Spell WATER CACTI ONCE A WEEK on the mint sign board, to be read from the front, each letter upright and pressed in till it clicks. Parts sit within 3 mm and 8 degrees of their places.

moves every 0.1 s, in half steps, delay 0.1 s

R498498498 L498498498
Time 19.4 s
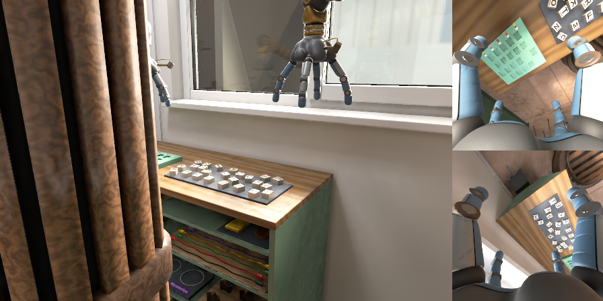C516 R564524490500600500410500544195t500390679i609500679m500609679r391500679e611427400 L417533569500600500590500456195t500610679i610500679m500390679r390500679e413497471

Li503500499r497500499
L500498498i513500495r487500495
Li523500489r477500489
Li525500486r475500486
Li523500484r477500484
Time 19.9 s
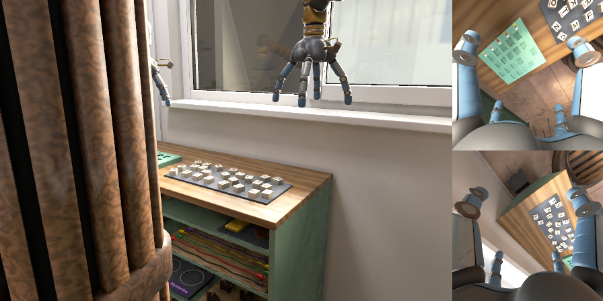C516 R564524491500600500410500544195t500390679i609500679m500609679r391500679e611427400 L417533569500600500590500456195t500610679i626500672m500390679r374500672e413497471

Li515500488r485500488
Li510500492r490500492
hold
hold
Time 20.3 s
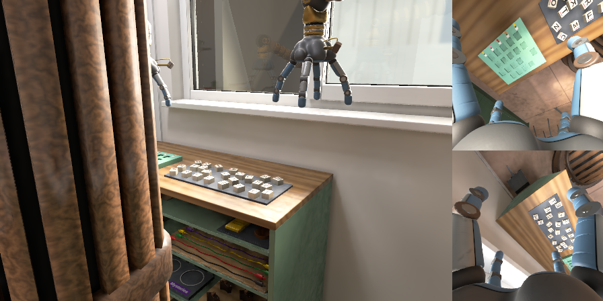C516 R564524491500600500410500544195t500390679i609500679m500609679r391500679e611427400 L417533569500600500590500456195t500610679i645500658m500390679r355500658e413497471

R502498488 L505498491500506500500e520498499
R506498473 L511500480500516500500e545500487
R510498462 L518502471500522500500e551502478
R511498454 L523504464500526500500e553504474
